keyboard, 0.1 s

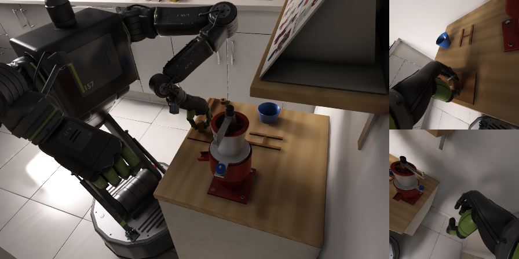R -173 364 299, 7 98 16, 93 0 -37, 14, tips 18 26 107, 17 68 108, 6 43 74, -10 40 66, -21 39 60. L -46 651 724, 1 100 1, -97 2 -24, 16, tips 15 -31 124, 24 -63 125, 7 -61 125, -10 -40 62, -21 -40 57. Base. Camera 686, -7 68 73, 99 10 0

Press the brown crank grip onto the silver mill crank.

L> x15 ring 0 0 -2
